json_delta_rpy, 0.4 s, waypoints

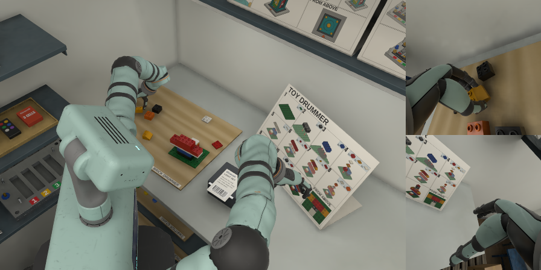R 461 87 326, 0 0 -100, 100 0 0, 81, tips 13 -10 103, 18 89 104, 3 90 105. L 50 766 33, 0 0 -100, 100 -9 0, 26, tips 13 -20 104, 17 -59 105, 3 -59 105. Base. Camera 194 -455 1140, 7 68 -73, 100 -9 1

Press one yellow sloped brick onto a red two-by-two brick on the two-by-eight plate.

{"right": {"position": {"x": 0.0, "y": -0.6, "z": 0.1}}, "left": {"position": {"x": 26.4, "y": -44.9, "z": 49.3}, "rotation": {"roll": 0.2, "pitch": 0.0, "yaw": 10.5}, "grip": 0.14, "thumb": {"thumb_x": 1.7, "thumb_y": -21.0, "thumb_z": -6.8}, "index": {"index_x": -0.5, "index_y": 15.2, "index_z": -4.1}, "middle": {"middle_x": 1.0, "middle_y": 9.0, "middle_z": -3.0}}}
